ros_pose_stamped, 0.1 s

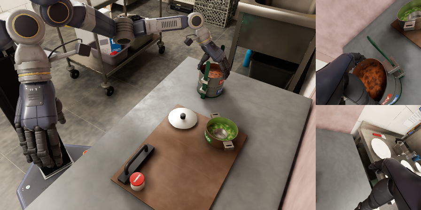R 494 30 315, 0 0 -100, 88 -48 0, 96, tips 15 -12 123, 21 106 124, 4 106 125, -13 107 122, -28 104 102. L 362 725 104, 0 1 -100, -95 -30 0, 96, tips 15 14 122, 21 -113 120, 4 -112 124, -12 -109 121, -28 -104 102. Base. Camera 890 1 738, -56 44 -70, 62 78 -1
right_pose: {position: {x: 0.4936, y: 0.0301, z: 0.3153}, orientation: {x: -0.861, y: -0.508, z: 0.000, w: 0.001}}
right_gripper: {position: 0.0960}
right_thumb: {thumb_x: 0.0149, thumb_y: -0.0120, thumb_z: 0.1231}
right_index: {index_x: 0.0211, index_y: 0.1056, index_z: 0.1242}
right_middle: {middle_x: 0.0039, middle_y: 0.1063, middle_z: 0.1253}
right_ring: {ring_x: -0.0126, ring_y: 0.1067, ring_z: 0.1216}
right_little: {little_x: -0.0282, little_y: 0.1044, little_z: 0.1022}
left_pose: {position: {x: 0.3623, y: 0.7248, z: 0.1040}, orientation: {x: -0.807, y: 0.590, z: 0.005, w: 0.005}}
left_gripper: {position: 0.0960}
left_thumb: {thumb_x: 0.0145, thumb_y: 0.0145, thumb_z: 0.1215}
left_index: {index_x: 0.0213, index_y: -0.1129, index_z: 0.1198}
left_middle: {middle_x: 0.0038, middle_y: -0.1119, middle_z: 0.1238}
left_ring: {ring_x: -0.0125, ring_y: -0.1086, ring_z: 0.1212}
left_little: {little_x: -0.0283, little_y: -0.1043, little_z: 0.1021}
base: {forward: 0.0000, left: 0.0000, turn_left: 0.000}

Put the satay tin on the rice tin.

right_pose: {position: {x: 0.4940, y: 0.0303, z: 0.3152}, orientation: {x: -0.861, y: -0.508, z: 0.000, w: 0.001}}
left_pose: {position: {x: 0.3628, y: 0.7248, z: 0.1030}, orientation: {x: -0.807, y: 0.590, z: 0.004, w: 0.005}}
left_gripper: {position: 0.0957}
left_thumb: {thumb_x: 0.0145, thumb_y: 0.0177, thumb_z: 0.1200}
left_index: {index_x: 0.0212, index_y: -0.1149, index_z: 0.1183}
left_middle: {middle_x: 0.0038, middle_y: -0.1144, middle_z: 0.1223}
left_ring: {ring_x: -0.0125, ring_y: -0.1110, ring_z: 0.1197}
left_little: {little_x: -0.0282, little_y: -0.1073, little_z: 0.0996}
base: {forward: 0.0001, left: 0.0000, turn_left: 0.000}
